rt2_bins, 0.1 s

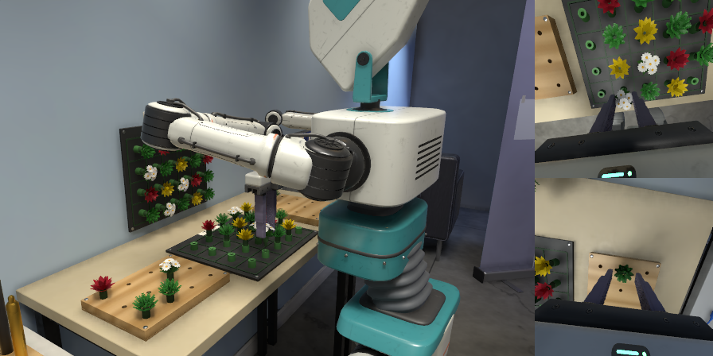R 563 -317 79, 0 0 -100, 10 -99 0, 53. L 316 56 86, 0 0 -100, 10 -100 0, 37. Base. Camera -281 837 489, 58 -77 -25, -80 -60 0

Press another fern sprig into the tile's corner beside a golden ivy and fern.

0 128 128 123 128 128 128 156 128 128 122 128 128 128 186 128 128 128
